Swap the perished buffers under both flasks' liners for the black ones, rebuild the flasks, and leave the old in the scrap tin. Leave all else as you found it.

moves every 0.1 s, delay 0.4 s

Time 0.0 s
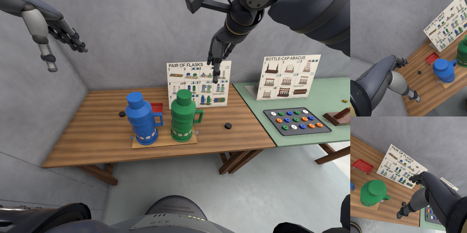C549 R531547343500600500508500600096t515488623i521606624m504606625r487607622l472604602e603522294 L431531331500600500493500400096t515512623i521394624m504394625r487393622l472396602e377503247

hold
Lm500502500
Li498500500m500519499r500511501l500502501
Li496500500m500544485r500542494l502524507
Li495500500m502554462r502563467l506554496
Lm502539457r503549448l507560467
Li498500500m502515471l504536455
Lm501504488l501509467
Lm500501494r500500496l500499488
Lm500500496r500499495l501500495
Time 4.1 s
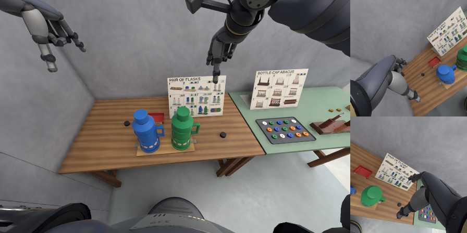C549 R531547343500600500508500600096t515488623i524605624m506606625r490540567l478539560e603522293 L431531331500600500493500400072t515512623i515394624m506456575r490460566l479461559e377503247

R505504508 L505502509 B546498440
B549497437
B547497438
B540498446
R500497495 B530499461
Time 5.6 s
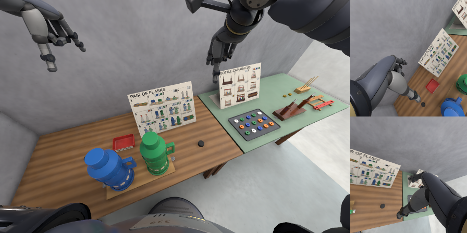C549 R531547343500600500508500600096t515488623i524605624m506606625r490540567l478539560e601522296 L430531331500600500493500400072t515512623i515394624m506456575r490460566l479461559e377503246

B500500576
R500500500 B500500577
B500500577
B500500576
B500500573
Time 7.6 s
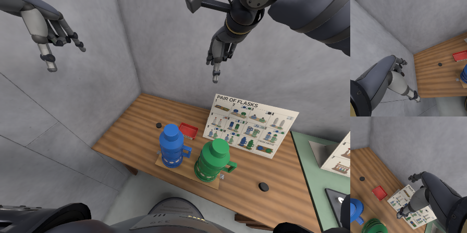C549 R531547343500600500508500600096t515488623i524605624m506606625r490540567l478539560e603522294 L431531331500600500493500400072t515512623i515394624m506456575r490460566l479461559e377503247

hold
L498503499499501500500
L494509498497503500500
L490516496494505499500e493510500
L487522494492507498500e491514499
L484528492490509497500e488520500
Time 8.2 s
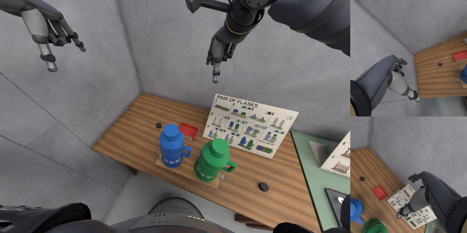C549 R531547343500600500508500600096t515488623i524605624m506606625r490540567l478539560e603522294 L430531331500600500492500400072t515512623i515394624m506456575r490460566l479461559e377504247

L484535489488512496500e486525501
L485540486487516494500e485530502
L488545483486520492500e485534503
L492548481486523489500e486537504
L498549479488526486500e487541504
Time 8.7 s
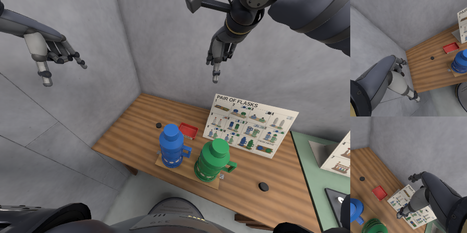C549 R531547343500600500508500600096t515488623i524605624m506606625r490540567l478539560e603522294 L424542327503599486479486403072t515512623i515394624m506456575r490460566l479461559e373510247

L504549478491528483500e489546506
L510547479495529479500e492547506
L515543482499529476500e495548507
L520539487504528474500e497549507
L524536492509525473500e502549510
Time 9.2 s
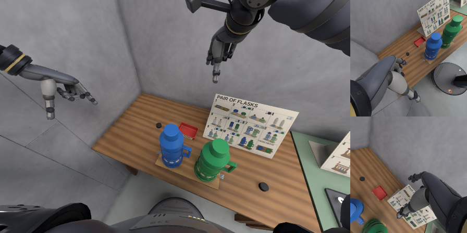C549 R531547343500600500508500600096t515488623i524605624m506606625r490540567l478539560e603522294 L421568316510591460438474426072t515512623i515394624m506456575r490460566l479461559e365530249

L527533498513521473500e505547510
L530530503517518473500e507544509
L532527506519514474500e510541511
L533524507519511476500e512539510
L534521508519508478500e513535510
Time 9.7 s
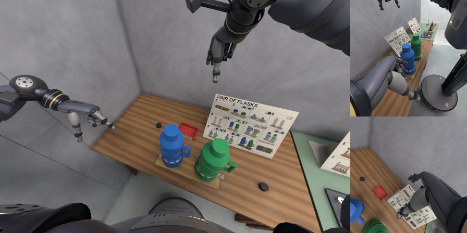C549 R531547343500600500508500600096t515488623i524605624m506606625r490540567l478539560e603522294 L432590308529585456406515468072t515512623i515394624m506456575r490460566l479461559e362557253

L535518508519506479500e514532510
L533515507518505481500e514528510
L531512505516503483500e514524509
L529510504514502485500e514521508
L526508503512501488500e513518507
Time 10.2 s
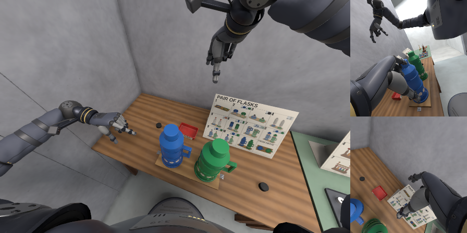C549 R531547343500600500508500600096t515488623i524605624m506606625r490540567l478539560e603522294 L453604313561575476423564506072t515512623i515394624m506456575r490460566l479461559e370583260

L521506503510501490500e511515506
L516504502507500492500e508511505
L511502501505500495500e505507503
L506501500e503504502
L502501500501500499500e501501501
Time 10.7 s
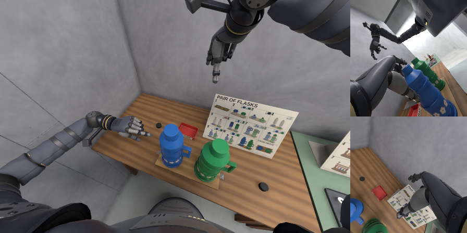C549 R531547343500600500508500600096t515488623i524605624m506606625r490540567l478539560e603522294 L468608316579561490443578527072t515512623i515394624m506456575r490460566l479461559e377594264

hold
L500500500
hold
R498502499t500505501i500492501m500495500 Lt500495501i500504501
R492507493499501500500t500512501m500488500 Lt500488502i500511502
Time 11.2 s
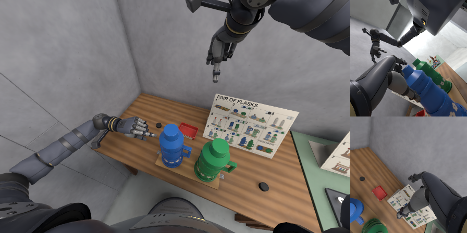C549 R531546343500600500508500600096t515488623i524605624m506606625r490540567l478539560e603522294 L471609317582557493447579531072t515512623i515394624m506456575r490460566l479461559e379596265

R484515487499502500500t500508501i500494500m500488500 Lt500487501i500513501
R474523479498504500500t500506500i500495500m500495500 Lt500488500i500513500
R466528474497505500500t500505500i500497500m500499500r500500499 Lt500490500i500511500
R464531473497505500500t500514501i500493501m500494500r500500497l501500498 Lt500489500i500512500
R465533475497504501500t500501500i500499500m500499500r500501500l501500500e471494513 Lt500488500i500512500
R468537478497505501500t500496500r500500501e470493511 Lt500490500i500512500
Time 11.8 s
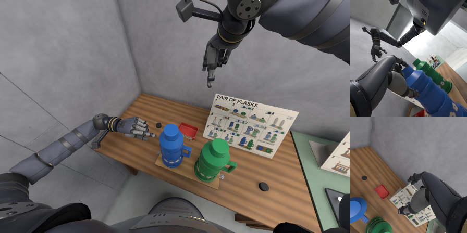C549 R526551339500600499510501599083t515498624i524597625m506594625r490540567l478539560e601522295 L471609317582557493447579531053t515499625i515408626m506456575r490460566l479461559e378596265

R470540481497505501500l500500501e468502514 Lt500491500i500512500
R472543484497505501500 Lt500491500i500512500
R475543487497504501500 Lt500490500i500512500
R480536490498503500500 Lt500489500i500506500
R486525492499503500500 Lt500494500
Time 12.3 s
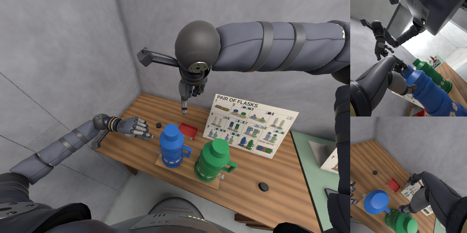C549 R508570326499600494519507598076t515502625i524593625m506593625r490540566l479539559e586521303 L471609317582557493447579531026t515483625i515427626m506456575r490460566l479461559e379595265

R493512495 Lt501489497i502513496m500500498r500500499l500500499
Lt500496500i500503500m500500499r500499500l500500501
Lt500490497i501508497m500500499r500500499l500500499
Lt501480492i503517492m500500497r500500497l500500498
Lt499502501i499496501m500500501r500500501l500500501
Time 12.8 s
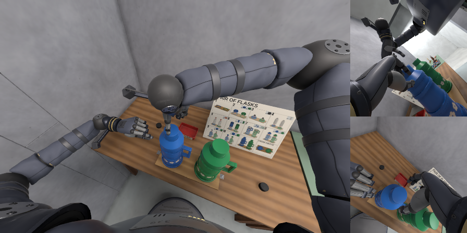C549 R497588320498599490526510596078t515500625i524593625m506593625r490540566l479539560e572528310 L472609316582557493447579530007t515469625i516439626m506456575r490460566l479461559e379596265

Re500484495 Li497492503l500500501
Re497470490
Re496467488
Re494469487
Re493470486
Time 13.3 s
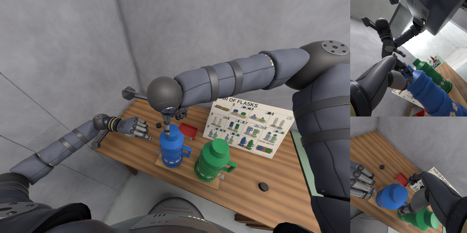C549 R496589320497599490526510596078t515500625i524593625m506593625r490540566l479539560e571529310 L471609316582557493447579530000t515461623i519446624m506456573r490460565l479461559e379596265

Re494479490
hold
hold
hold
hold
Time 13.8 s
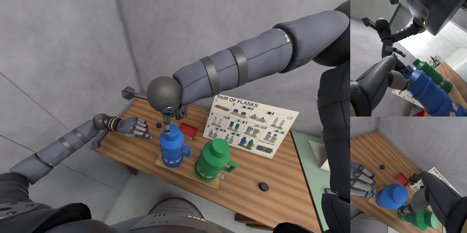C549 R496588320498599490526510596078t515500625i524593625m506593625r490540566l479539560e568512304 L472609317582557493447579530001t515465625i516441626m506456574r490460566l479461559e379596265

R500501500500511500500
R501502500500524500500
R500503500500537500500
R500504500500548500500
R500504499500553500500e474518510
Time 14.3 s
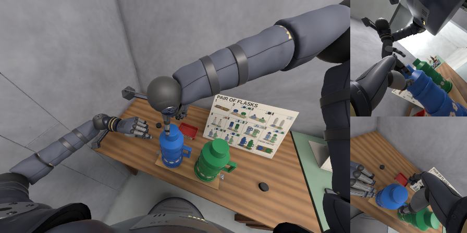C549 R496588320497599490528510596078t515500625i524593625m506593625r490540566l479539560e567510303 L471609316582557493447579530001t515465625i516441626m506456574r490460566l479461559e379596265

R500504499500553500500e485541519
R501505500499553500500e490543518
R502506500499553500500e491527510
R500504499500553500500e496525508
R499504498501553500500e502524507
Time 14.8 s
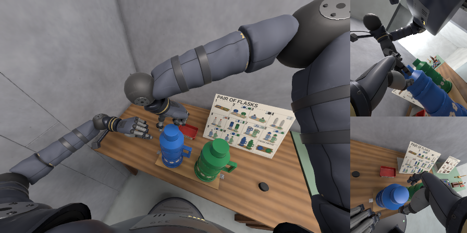C549 R497590320490599496588510546078t515500625i524593625m506593625r490540566l479539560e555514306 L472609317582557493447579531001t515465625i516441626m506456574r490460566l479461559e379596265

R500505499500553500500
R500504500500553500500
R501504500500553500500e515500501
R500504500500553500500e521499500
R499504500500553500500e527504500
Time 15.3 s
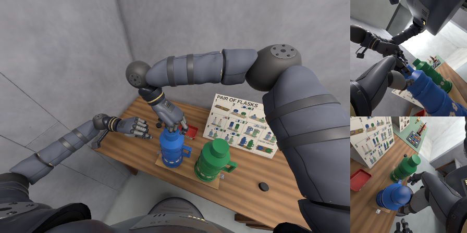C549 R496593320491599506580511442078t515500625i524593625m506593625r490540566l479539560e553532312 L472609317582557493447579531001t515465625i516441626m506456574r490460566l479461559e379596265

R500505499500552501500e533506499
R500506500500548501500
R501509500500543501500
R500512500500534501500
R500514500501526500500
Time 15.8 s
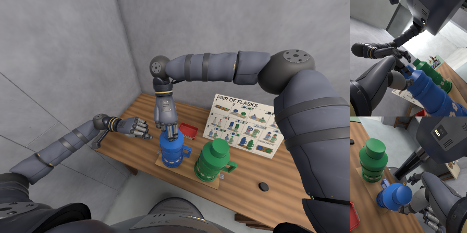C549 R496595320500599510504510401078t515500625i524593625m506593625r490540566l479539560e561533313 L472609317582557493447579531001t515465625i516441626m506456574r490460566l479461559e379596265

R499513500501518500500
R500510500500511501500
R500506500500505501500
R501502500
hold
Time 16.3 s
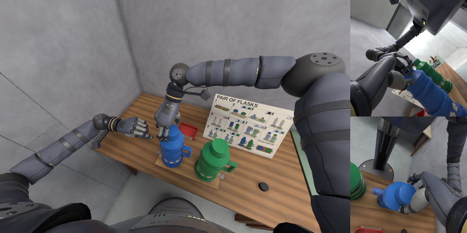C549 R496601320507599508442511419078t515500625i524593625m506593625r490540566l479539560e575534311 L471609317582557493447579530001t515465625i516441626m506456574r490460566l479461559e379596265

hold
R500500499t500503500i500496500m500496500 L501503502
Rt500510500i500488500m500488500 L503507505
Rt500510500i500488500m500488500 L504511509
Rt500510500i500488500m500488500 L505514511
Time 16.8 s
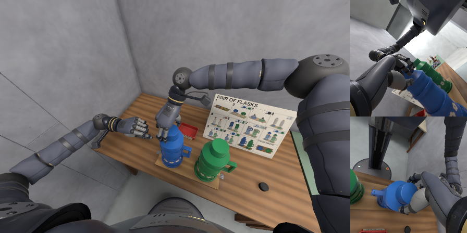C549 R496603320507599508436510424078t515500625i524593625m506593625r490540566l479539560e577535310 L471609317582557493447579531001t515465625i516441626m506456574r490460566l479461559e379596265

R500500500500499500500t500504500i500501500m500501500 L505516512
Rt501514499i499494499m500494498r500501498l500500499 L505516513
R501499500t502530495i499485498m500486496r500500497l500500497 L506515513
R501497500t503541489i498477496m500478494r500500497 L506515511
R500495500r500500497l501500497 L505513510
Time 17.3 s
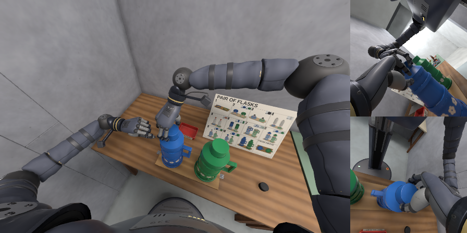C549 R496603319506599508436510424058t515508625i524582626m506582626r490540566l479539560e577535310 L473614321582557493447579530001t515465625i516441626m506456574r490460566l479461559e382599268

R500494500t503542488i498475495m499476493r500500497 L505511508
Rr500500497l501501498 L508507502
R500501500m500476494r500500497l500500498 L512502497
R500506500 L512500495
R500510499500499500500r500501497l500500498 L509500495
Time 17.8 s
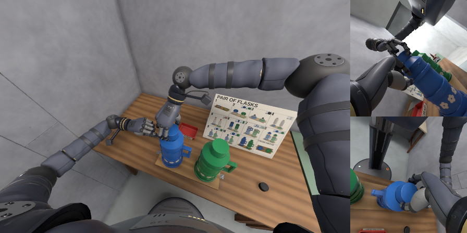C549 R496602319506599508437510423055t516512625i524582625m506582625r490540562l479539556e577534310 L476623327582557493447579530002t515465625i516441626m506456574r490460566l479461559e390605273

R500512500 L508501496
R501515500500499500500 L507502495i499494502e499499500
R502514501500495499500i497478496m499479494r499501499l500501499 L505503491i499492502
R502513502500489499500 L502503486i498489503
R502512502500481500500 L501502484i498486504
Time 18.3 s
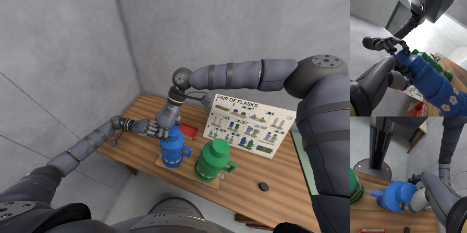C549 R496604319506599508437510423055t517510625i524580625m507580625r491541558l479540553e577535311 L481623327582557494447579530000t515465625i517448624m506456574r490460566l479461559e392606273

R502511501500475500500r500501499l500501499 L501500485i497484504
R503510502500472499500 L503500485i497483505
R503509502500471499500 L504500486i497482504
R502509502500471499500 L499500486i497481504
R502509502500471499500 L492499488i497481504
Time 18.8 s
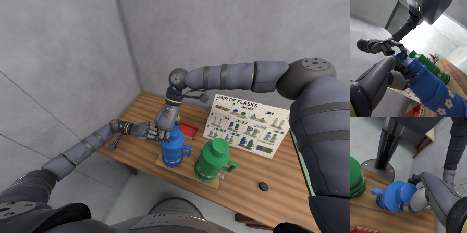C549 R496604320504599509454510412055t520509624i523580624m505578624r490542557l478541552e574537312 L481624321582557494447579531000t514465625i517449623m506456574r490460566l479461559e389605271

R502508502500470500500 L487497491i498485503
R502507502501467500500 L485495491500501500500i500497501
R501505502501463499500 L489495484500503500500i501509499e486487490
R501504502500459499500e480505501 L497495475499504500500i501512498
R501503502500454500500e486518502 L510497467499505500500i501509498
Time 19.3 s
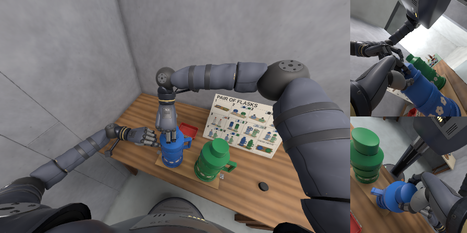C549 R496604320499599510505510401055t519509624i523580625m505579624r490542556l478542551e564539314 L478623314582557493447579531007t514465625i514431627m506456574r490460566l479461559e385604265

R501502501501450500500 L523499462500507500500
R501502501501446500500 L529500460500508500500
R500502502501443500500 L528499461500507500500
R499502501500442500500 L522500468500506500500
R499502501500441500500 L516500477500504500500
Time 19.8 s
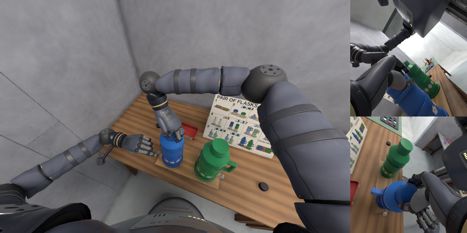C549 R497604319492599506572510431055t519509624i523580625m505579624r490542556l478542551e555542314 L477621300581557488449579534002t515465625i516441626m506456574r490460566l479461559e379599259

R499502501500441501500e511477496 L508500489
R499502500500441501500e514467493 L503500496
R499502499500441500500 L500500499
R499502499500442500500e532494497
R499502499499442501500
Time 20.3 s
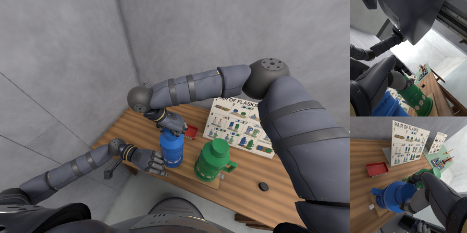C549 R496603320490599497595510529055t519509624i523580625m505579624r490542556l478542551e553538314 L489621283579558479453579539002t515465625i516441626m506456574r490460566l479461559e381603256

R500502499499441501500 L501500501500501500500
R501502498499441500500
R501502498499442500500
R501503498499442500500e541504488
R501503497499444500500e527489487
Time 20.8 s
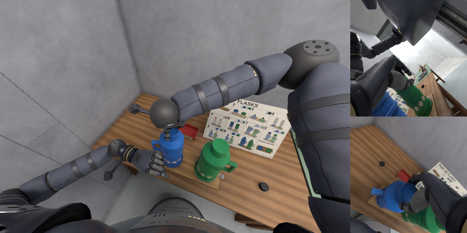C549 R496603320499599490508510599055t519510624i523580625m505579624r490542556l478542551e571529310 L489621282579558479453579539002t515465625i516441626m506456574r490460566l479461559e381603256

R502502498499454501500e515486489
R502503499499465501500
R502503499499480500500
R502502500
hold
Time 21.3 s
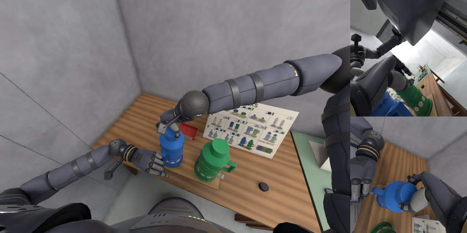C549 R496603320508599494421510560055t519510624i523580625m505579624r490542556l478542551e588526304 L489621283579558479453579540002t515465625i516441626m506456574r490460566l479461559e382603256

hold
Rt502544488i498477496r500501500
hold
R502503499500499499500
R502502500
R501500500499500499500
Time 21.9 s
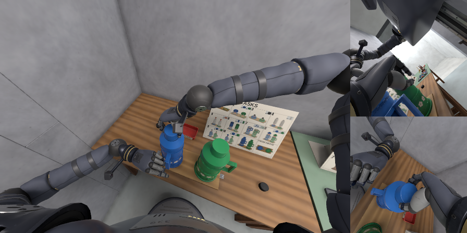C549 R496603320509600496411510545055t519510624i523580625m505579624r490543556l478542551e590527304 L489621283579558479453579540002t515465625i516441626m506456574r490460566l479461559e382603256

R501499500
R500497500
R500496500
R500495500
R500494500
R500494499
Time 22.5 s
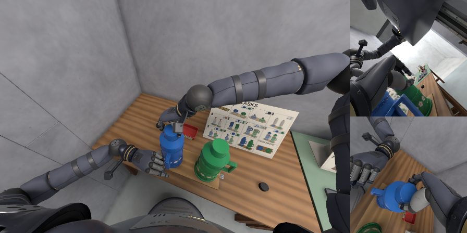C549 R496603320509600495411510545055t519510625i523580625m505579625r490543556l478542551e589527304 L489621282579558479453579539002t515465625i516441626m506456574r490460566l479461559e382603256

R500495499
hold
hold
hold
hold
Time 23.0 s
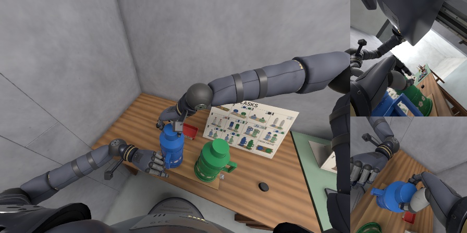C549 R496602320509600496411510545055t519510625i523580625m505579625r490543556l478542551e589526303 L489621282579558479453579539002t515465625i516441626m506456574r490460566l479461559e381603256

R501499499
R501501499
R501503498t501543489e498498500
R501504498
R501502499
R501502499
hold
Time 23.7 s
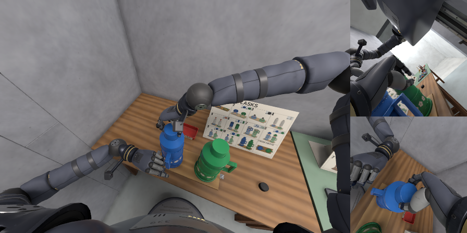C549 R496602320509600496411510545055t519510625i523580625m505579625r490543556l478542551e590526303 L489621282579558479453579539002t515465625i516441626m506456574r490460566l479461559e382603256

Rt501542489i498478496
hold
hold
Rt500522497i499489499m500490498
R502500499t500501500i501500500m500499500
Rt500499500i500501500m500501500
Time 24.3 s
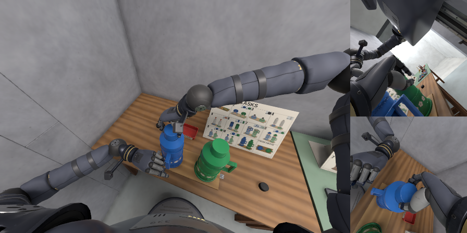C549 R496603320509600496411510545055t519510625i523581625m505580625r490543556l478542551e589526304 L489621283579558479453579540002t515465625i516441626m506456574r490460566l479461559e382603256

R501499499t500497500i500502500m500502500
Rt500497500i499503500m500503500
R500499500500502500500t499493499i500507500m500507500r500499502l500499501
R501499500500513500500t498496500i500508500m501509500r500500504l501497503
R501500499500527499500t497499500i500504500m501505500r500499503l501498505
R501501499500540499500t497502500i500499500m501500500r500498506l500499503e490514509
R500501500500549500500r500498505l500500502e484523514
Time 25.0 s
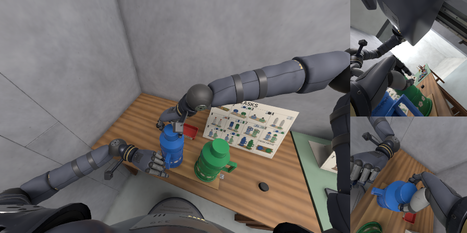C549 R496603320509599495412510546066t519504624i523587625m505585625r490543557l478541551e589526303 L489621282579558479453579540002t515465625i516441626m506456574r490460566l479461559e381603256

R500500502500555501500r500499505l500500502
R500500501500558500500r500500502
R500500500500559499500r500500502l500500502
R500500499500559499500t500501500
R500500499500559499500l501500502e454495504
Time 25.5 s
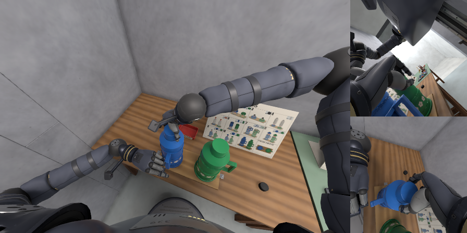C549 R496603319504599490458511590070t516504624i523589625m506589625r490540564l478539556e585530307 L489621283579558479453579540002t515465625i516441626m506456574r490460566l479461559e381603257

R501500499500559499500
R501500499500559499500e470516505
R500500498499559500500e481535508
R501501499499559500500
R501501499499559500500
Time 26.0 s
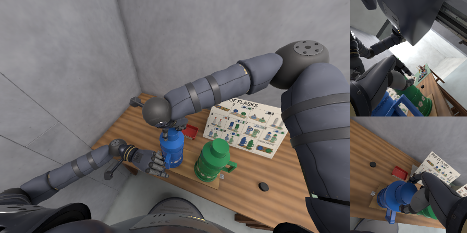C549 R496603320492599493570510571069t515505624i523589625m506589625r490540566l479539559e558529312 L489621282579558479453579540002t515465625i516441626m506456574r490460566l479461559e382603256

R500500499500559500500
R500500498500558500500
R500500499499558500500e509504501
R500500500499559500500e514489499
R500500500500559500500
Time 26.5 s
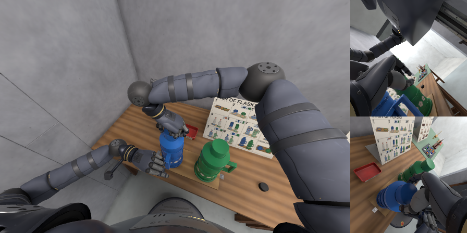C549 R496603320490599504594511468069t516505624i523589625m506589625r490540566l479539559e552542314 L489621282579558479453579540002t515465625i516441626m506456574r490460566l479461559e382603256

R500499500501559500500
R500499500500559501500e538506498
R500500500500558501500
R500500500500550501500
R500500500501540501500
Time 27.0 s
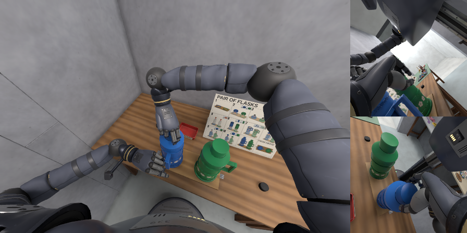C549 R496603319498599510525510404069t515505624i523589625m506589625r490540566l479539559e558540314 L489621282579558479453579539002t515465625i516441626m506456574r490460566l479461559e382603256

R500499500501524501500
R500499500500509500500
hold
hold
Rt499503500i500497500m500497500
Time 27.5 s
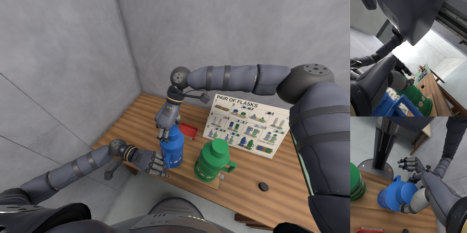C549 R496603319507599508439511421069t516505624i523589625m506589625r490540566l479539559e576540311 L489621283579558479453579540002t515465625i516441626m506456574r490460566l479461559e381603256

Rt500512500i500489500m500489500
Rt500503500i500499500m500499500
R500501500500497500500t500509500i500496500m500497500r500500498l500500499
R500502500500486500500t501518499i500492500m500492499r500500497l500500497
R500502499500473500500t501524497i499488500m500488498
